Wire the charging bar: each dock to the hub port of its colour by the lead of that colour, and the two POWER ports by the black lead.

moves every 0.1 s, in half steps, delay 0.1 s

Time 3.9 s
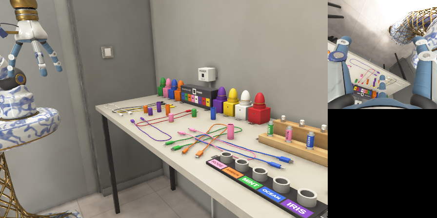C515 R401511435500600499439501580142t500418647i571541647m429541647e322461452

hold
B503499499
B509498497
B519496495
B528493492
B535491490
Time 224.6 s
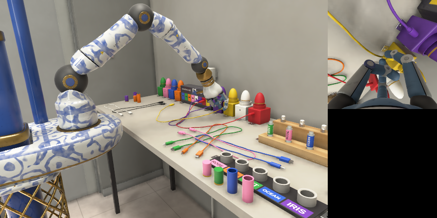C515 R563577526541588524576453545021t500528603i512507647m488507647e481473479

Ri497498500
hold
Ri496499499m503499499
Rt500499500i495498498m504498498
Ri494499498m505498498
Rt500500501i494499497m506498497
R506500502i494499497m507498497
R512500507i493499496m508498496
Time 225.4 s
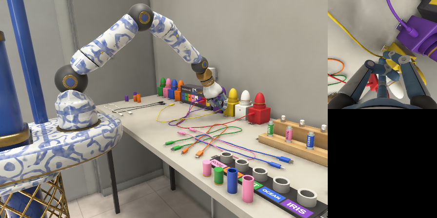C515 R564577526541588523576453545016t500528603i509504647m491504647e481474479

R514500509
R512498509i493503498m508502497
R510498506i493508500m508507499
hold
hold
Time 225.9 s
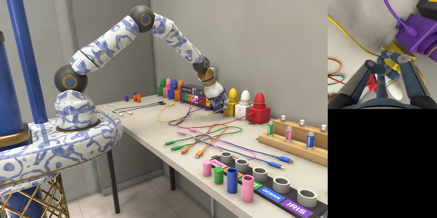C515 R565577527540589523576453545014t500528603i509500646m491500646e482475480

hold
Rt500500499i489499493m511499493
Ri484496489m516496489
hold
Ri486501492m514500492
Ri487503494m514502493
Rt500500501i488503495m513502494
hold
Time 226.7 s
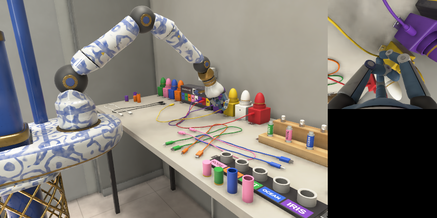C515 R566577527541588523576453545014t500528602i508496642m492497643e482475480

hold
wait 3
R510500506
R517500511
R523498515
R527500515
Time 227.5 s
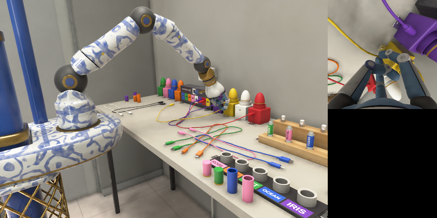C515 R567577528540589523576453545017t500528603i508492640m492493641e483477481

R529500517
R531500520
R535500522
R537500522
R533502522
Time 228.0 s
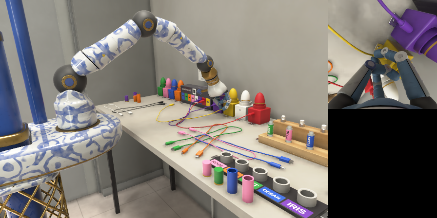C515 R570576530540589523576454545027t500528603i508483636m492484637e485480482

Rt500500499
hold
hold
R504506502
R486504491
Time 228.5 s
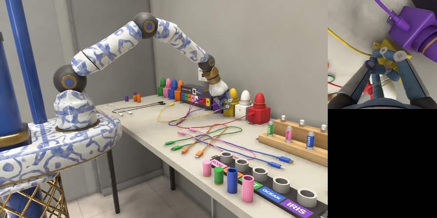C515 R570576530540589523576454545027t500528602i507483636m492484637e485480482

R475504485
R475504485t500500501
R483504489i487504495m515503494
Ri487498492m515497491
Ri486495491
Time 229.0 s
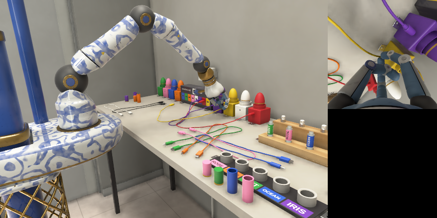C515 R566577527541588524576452545013t500528603i507500643m492500644e482475480

Rt500500499
R496502498i507504501m494504501
Ri511506499m489506499
Ri511506499m489506499
Rt500500501i513508500m488507499
Ri506506503m494506503
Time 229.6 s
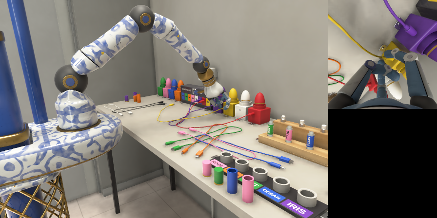C515 R565577527541588524576453545029t500528602i518507642m482507643e482475480

Ri501504504m499504504
Rm502501503
Ri497500502m503500501
hold
hold
R481490489
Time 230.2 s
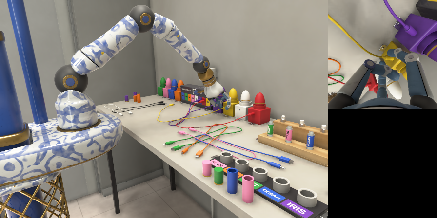C515 R565577527541588524576453545032t500528603i519511647m481510646e482475480

R459480480500498502500
R438466489498494504500
R429462513498490506500e461454488
R425470550496490506500e463466512
R428484581496488506500e470482537
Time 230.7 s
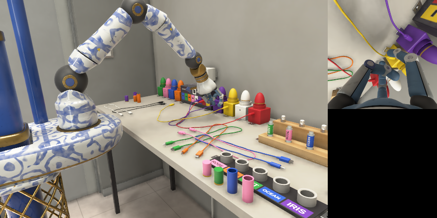C515 R551570527538589524575455549031t500528603i518510647m481511646e473464478

R429492597496486508500
R427496599496486508500
R427494597494486508500
R427496599494486508500
R429498597496486508500
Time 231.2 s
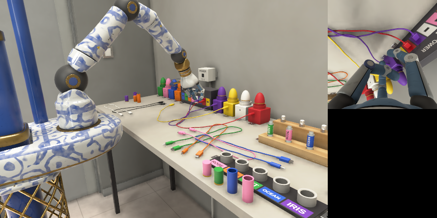C515 R532568552529593524570462560031t500528603i518510647m481511646e466464492

R429498597496484508500
R429498597494484506500
R427500597494486506500
R427502599496488506500
R429506595496488506500
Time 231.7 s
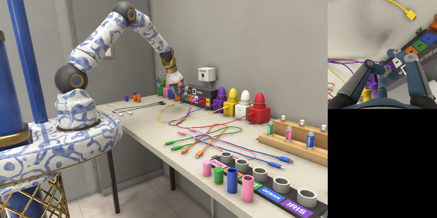C515 R512568577521595522564470571031t500528603i518510647m481511646e461469506

R438524585496488504500
R446544572496490502500
R468552543498494502500
R489542514
R500524500502498500500
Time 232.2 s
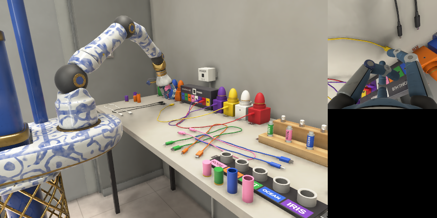C515 R500576595516597519559475577031t500528603i518510647m481511646e459479517

R500508498
hold
hold
hold
hold
R508504508500502500500
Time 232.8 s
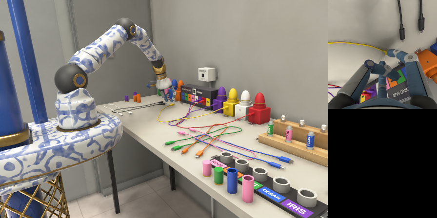C515 R499579595516597520558474577031t500528603i518510647m481511646e459480517

R513508517500504500500
R515516521500504502500
R513522517500504502500
R510524510500504500500
R504524504
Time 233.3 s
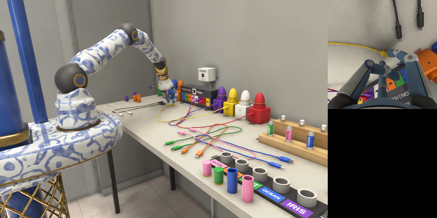C515 R503583598516597519561475575031t500528603i518510647m481511646e461487521

R500516500
R500508498
hold
hold
hold
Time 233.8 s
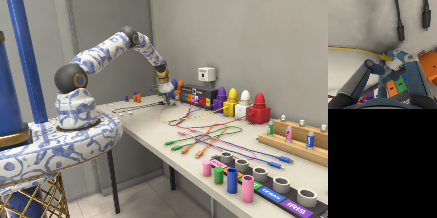C515 R503586599516597520562475575031t500528603i518511647m481511646e461488521

R498500500
R498498500i499499500
hold
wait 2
Ri496498500m505497501
hold
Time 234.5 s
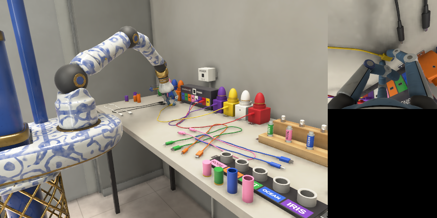C515 R503586599516597520562475575030t500528603i517510647m481511646e461488521

hold
Ri498499500m504498499
Ri497498500m506497498
Ri495498499m507497497
Ri494498498m508496496
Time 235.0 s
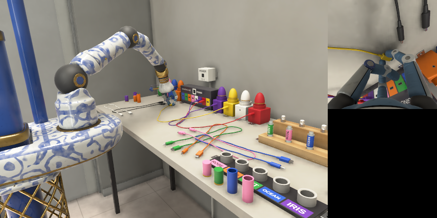C515 R503585599516597520562475575025t500528603i515508647m485508647e461488521

Ri493497497m508497496
Ri493497496m508498496
Ri492497495m508500496
Ri491498495m508502497
Ri490499495m508503497
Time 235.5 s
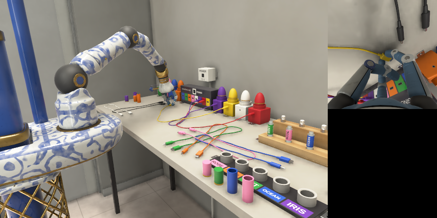C515 R503586599516597520562475575023t500528603i514507646m487506646e461488521

Ri487496497m513498497
Ri478490486m521489486
hold
Ri479493486m521491486
Ri480499489m521497488
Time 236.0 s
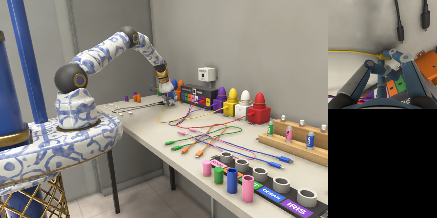C515 R503586599516597520562475575020t500528603i513500644m487501644e461488521

Ri480501490m521499489
hold
hold
hold
hold
R500484500
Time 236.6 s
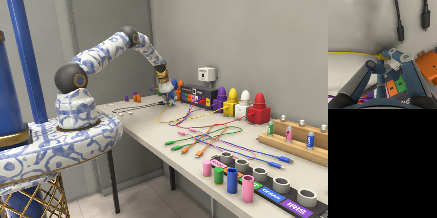C515 R503586599516597520562475575020t500528603i513500644m487502644e461488521

R500470500
R500468500
R500478500
R500488500
hold
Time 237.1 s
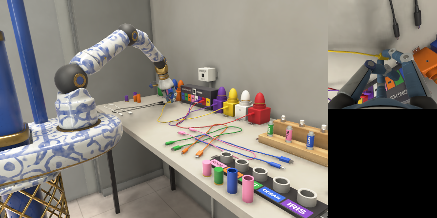C515 R503580599516597520562475575020t500528603i513500644m487502645e460485520

hold
hold
R496478498
R492452494502504500500
R497424484502508498500
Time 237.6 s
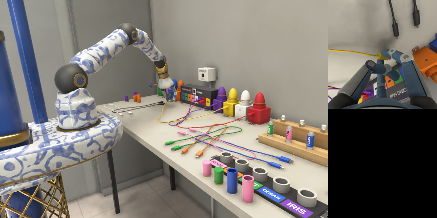C515 R502577598516597520562474574020t500528603i513500644m487502645e459482519

R505410472502512498500
R524414455502516498500
R541432438504518498500
R554460426504518496500
R562484417502518496500e510468450
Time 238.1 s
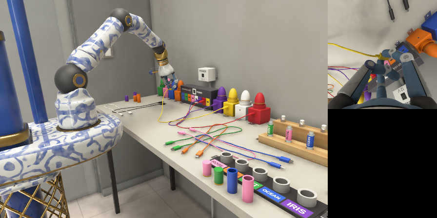C515 R506558589520596520569471566020t500528603i513500644m487502645e456470510

R562502415502520496500e514476455
R564510415504522494500
R562518417502520494500
R560530419502520494500
R554548426502518494500
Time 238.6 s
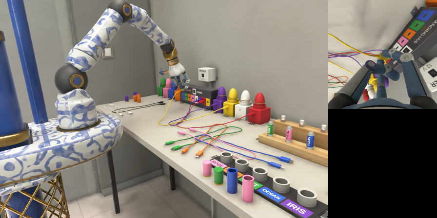C515 R525559565529594519579465550020t500528603i513500644m487502645e460463498

R549562438502518496500
R552568464502516496500
R557566489500512496500
R550542508500508496500
R537516516
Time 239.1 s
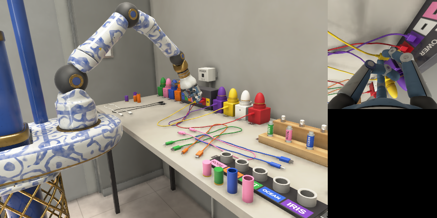C515 R538574555534593516584462539020t500528603i513500644m487502645e467470500

R521504515
R512500509
R506500504
hold
hold
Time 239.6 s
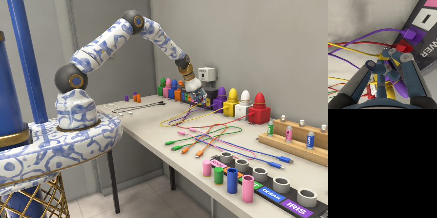C515 R544576557535592516584461538020t500528603i513500644m487502645e470475502

hold
R508498506
R515498513502498500500
R515500513
R514500509
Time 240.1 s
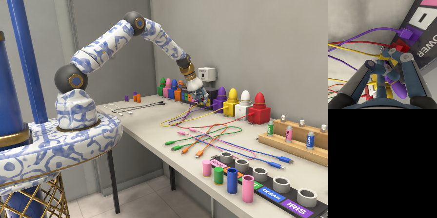C515 R546576559535592517584461538020t500528603i513500644m487502645e472477503

R512500507
R512500507
R512500507
R510500506
R508500504
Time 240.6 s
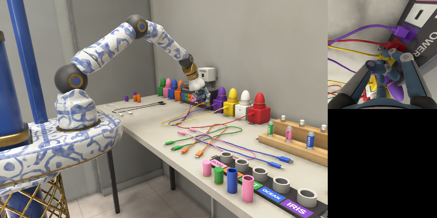C515 R548576561535592517584461538020t500528603i513500643m487501644e473479503

hold
hold
hold
R508500502510500492500
R512500505517500483500
R514500505509500476500
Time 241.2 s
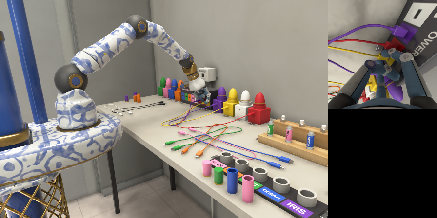C515 R549576561538590521583457536020t500528603i513498643m487499643e472478503

R512502507499500478500
R508500506504500490500
R508498502514500503500
R504500498508500502500
R498500498498500496500
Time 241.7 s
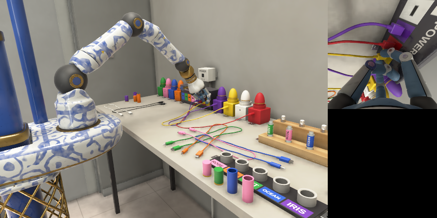C515 R551576562546585527579447533021t500528603i513496642m487498643e470476503

R496500498494500496500
R496498498
hold
hold
hold
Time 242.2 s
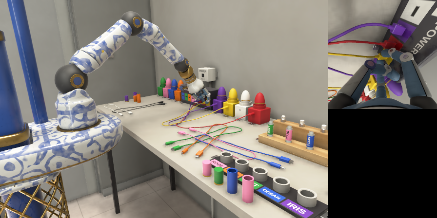C515 R550576561547585524578447534020t500528603i513499643m487501644e468476505

R496498498
R494498496
hold
R496496498
hold
R498496498
